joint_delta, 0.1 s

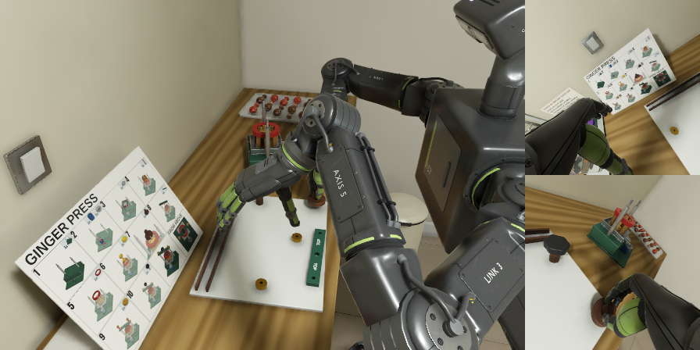R joints 91 44 -115 135 65 -108 167, 333 -241 67, 1 1 -100, 27 -96 0, 15, tips 16 31 124, 24 60 125, 6 61 125, -10 41 57, -21 40 52. L joints 91 51 -60 121 71 -101 62, 449 196 307, 0 0 -100, -100 0 0, 96, tips 15 12 123, 21 -106 124, 4 -106 125, -13 -107 122, -28 -104 102. Torso joints 440. Base. Camera 385 726 736, 9 -84 -54, -99 -11 -1

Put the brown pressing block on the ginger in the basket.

R562560503505521505426485t501514496i498493497m500493497r500500500l500501499 L499500499501499501501500 T501 B500500500
